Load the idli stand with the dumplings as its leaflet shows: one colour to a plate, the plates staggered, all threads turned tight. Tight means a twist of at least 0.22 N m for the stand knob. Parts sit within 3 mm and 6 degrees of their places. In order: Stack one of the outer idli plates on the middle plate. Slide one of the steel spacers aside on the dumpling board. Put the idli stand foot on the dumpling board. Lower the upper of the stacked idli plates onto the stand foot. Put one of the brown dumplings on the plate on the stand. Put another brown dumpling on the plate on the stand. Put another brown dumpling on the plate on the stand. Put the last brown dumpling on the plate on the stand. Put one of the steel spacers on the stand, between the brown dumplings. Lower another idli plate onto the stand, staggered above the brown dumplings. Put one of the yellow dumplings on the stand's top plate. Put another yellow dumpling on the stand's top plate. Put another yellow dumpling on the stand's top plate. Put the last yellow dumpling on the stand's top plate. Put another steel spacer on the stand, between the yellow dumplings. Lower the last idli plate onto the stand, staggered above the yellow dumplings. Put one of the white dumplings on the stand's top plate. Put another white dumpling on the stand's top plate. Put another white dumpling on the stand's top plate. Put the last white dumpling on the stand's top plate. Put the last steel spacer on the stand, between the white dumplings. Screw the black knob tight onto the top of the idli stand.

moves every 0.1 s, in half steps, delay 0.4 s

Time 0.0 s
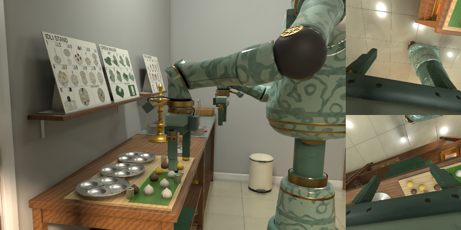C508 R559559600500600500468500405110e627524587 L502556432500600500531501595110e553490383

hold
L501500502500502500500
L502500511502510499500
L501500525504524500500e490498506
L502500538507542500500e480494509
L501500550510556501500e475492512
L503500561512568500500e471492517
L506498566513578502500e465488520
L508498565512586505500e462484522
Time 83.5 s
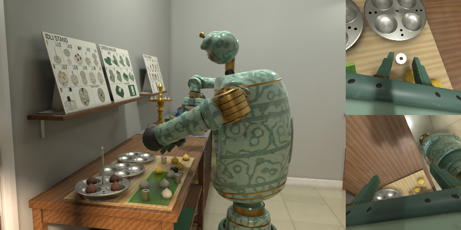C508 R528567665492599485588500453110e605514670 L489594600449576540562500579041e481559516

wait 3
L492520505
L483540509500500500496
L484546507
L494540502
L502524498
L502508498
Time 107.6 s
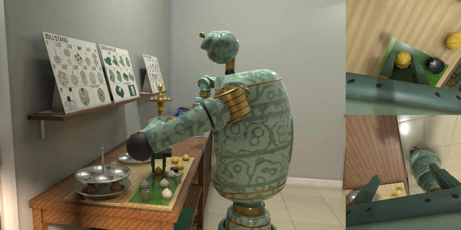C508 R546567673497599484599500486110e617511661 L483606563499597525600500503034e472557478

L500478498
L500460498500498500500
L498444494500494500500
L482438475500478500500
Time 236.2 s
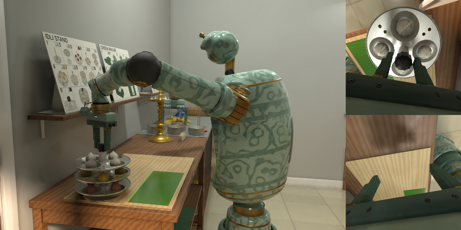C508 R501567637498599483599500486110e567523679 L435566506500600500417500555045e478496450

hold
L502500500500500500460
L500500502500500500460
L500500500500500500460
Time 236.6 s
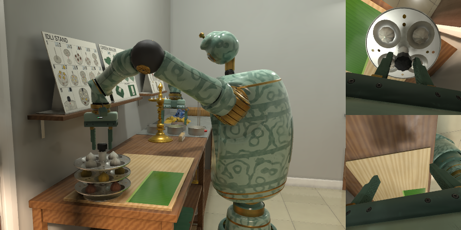C508 R502567638498599483599500486110e567523679 L435566506500600500401500488045e480487455

hold
L502498500500500500466
hold
L500500500
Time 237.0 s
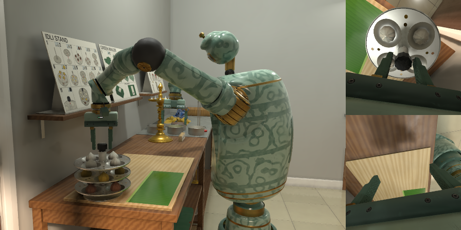C508 R501567638498599483599500486110e567523679 L435566506500600500401500488045e480487456

L500504500
L500508500500508500500
L502508500500546500500
L502510500500588500500e488544473
L502508500500610498500e486556469
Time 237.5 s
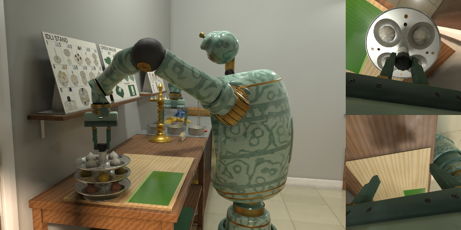C508 R502567637497599483599500486110e567523679 L435566506500600500401500488032e480487456

L502508500500614498500e488550475
L502508500502616498500e491542481
L502508500500616498500
L504508500500614498500
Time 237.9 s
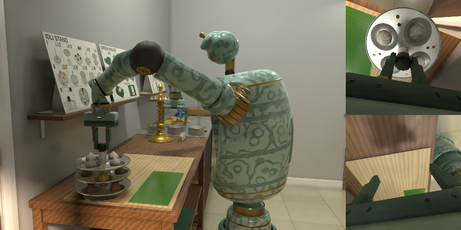C508 R501567637498599483599500486110e567523679 L435566506500600500404500529032e479493452

L504508500500614498500
L504508500500614498500
L504508498500616498500
L504508498500616498500
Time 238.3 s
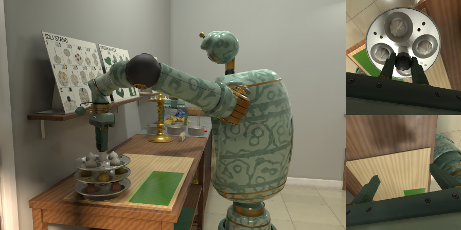C508 R502567638497599483599500486110e567523679 L435566506499600500457500590032e477501448

L504508498498614498500
L504508498498614498500
L504508498498614498500
L504508496498614500500
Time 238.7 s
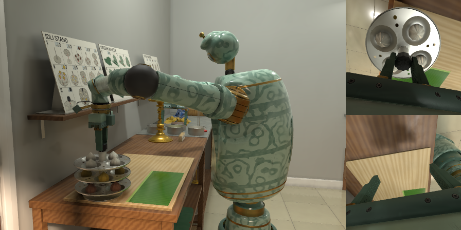C508 R502567638498599483599500486110e567523679 L435567506499600501538500593032e476507447

L502508496500614500500
L502508496500616500500
L502508496500616500500
L502508496500614500500
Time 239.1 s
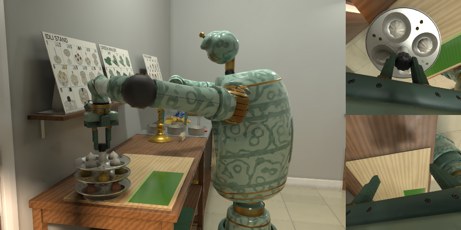C508 R502567638498599483599500486110e567523679 L435567506500600501594500535032e475513446

L500508496500614500500
L500508498500614500500
L500508498500614500500
L500508498500614500500e498522502
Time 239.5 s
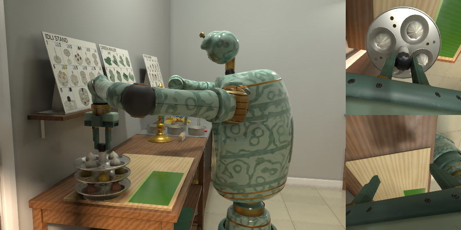C508 R502567638497599483599500486110e567523679 L435567506500600501589500455032e474519446

L500508498500616500500e500518500
L500508498500616500500
L500508498500614500500
L500508500500614500500
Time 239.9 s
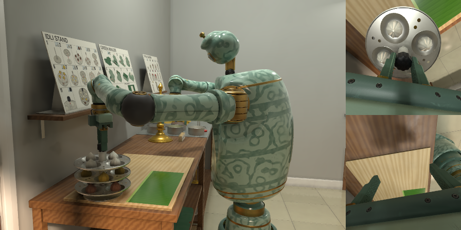C508 R502567637497599483599500486110e567523679 L435567506500600500537500407032e474524447

L500506500500606500500
L500506500502570500500
hold
hold
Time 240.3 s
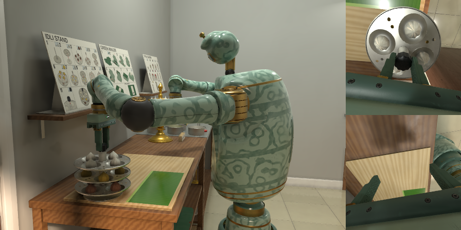C508 R502567637497599483599500486110e567523679 L435567506500600500448500415032e473529448

L500506502500502500500
L500508502
L500510502
L500514502500506500500
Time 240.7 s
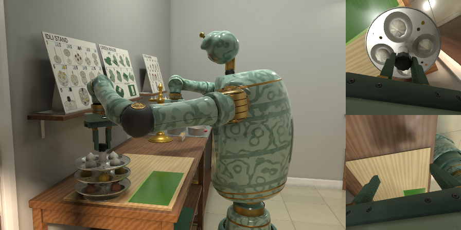C508 R502567637497599483599500486110e567523679 L435567506500600500418500442032e473531448

L500514502500534500500
L500514502500564500500
L500514502500580500500
L500514502500578500500
L500514502500552500500
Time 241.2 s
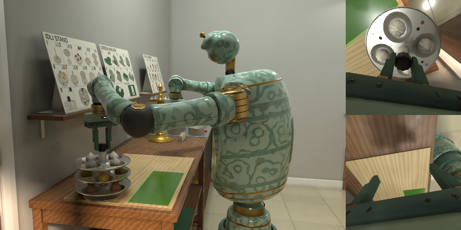C508 R502567637497599483599500486110e567523679 L435567506500600500413500450032e473532448

hold
hold
hold
L502512500500542500500
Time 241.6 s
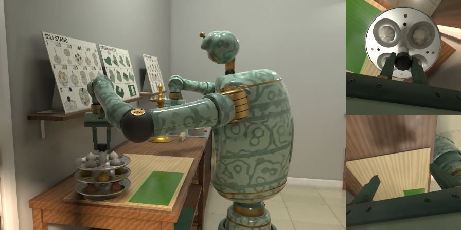C508 R502567637497599483599500486110e567523679 L435567506500600500400500497032e473536450

L502512500500574500500
L502512500500560500500
hold
hold
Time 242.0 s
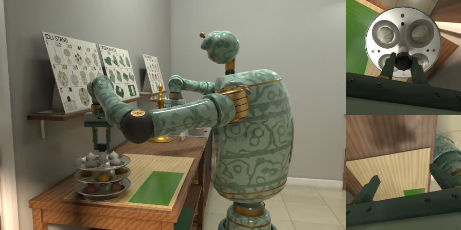C508 R502567637497599483599500486110e567523679 L435567506500600500400500501032e473536450

hold
L502508500500502498516
L502506500500500498523
L500502500
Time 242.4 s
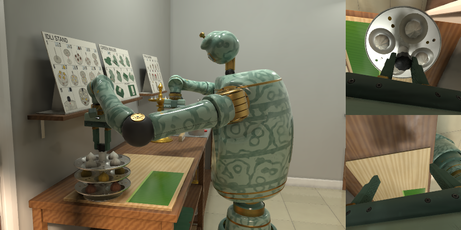C508 R502567638497599483599500486110e567523679 L435567506499600501405499532032e473539451

L502490500
L502470500
L502452498498498502500
L509454491496486502500
L523466485492474503503
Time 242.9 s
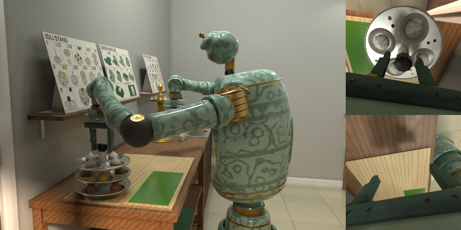C508 R501567637498599483599500486110e567523679 L435568506500600501405500532055e473538451

L544480471490468501500
L562492460490466501500
L571502455492466501500
L573508455492468499500e535466448
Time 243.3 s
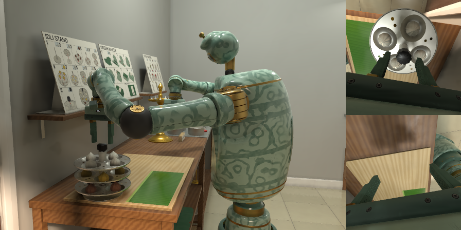C508 R501567638498599483599500486110e567523679 L436559505499600498403500525056e473529448

L573510455490468499500
L571510455490466499500
L571510455490466497500
L571510455492468495503
